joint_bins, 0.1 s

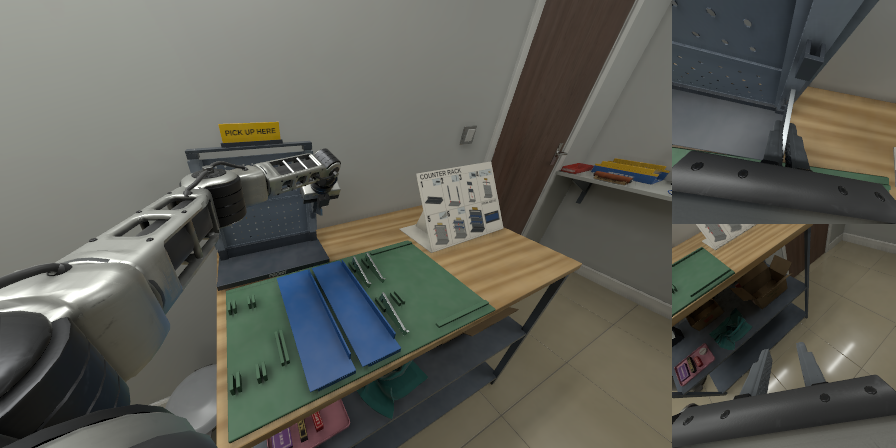R joints 22 108 -59 119 141 -6 122, 392 -394 125, 67 32 -67, 42 -91 0, 35. L joints 89 43 -91 49 -119 74 67, 634 494 189, 31 45 -84, 83 -55 1, 6. Torso joints 469. Base. Head 35 30. Camera 114 52 517, 71 50 -50, 57 -82 0

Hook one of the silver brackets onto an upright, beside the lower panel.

128 128 128 128 128 128 128 82 128 127 128 127 128 128 128 0 128 128 128 128 128 128
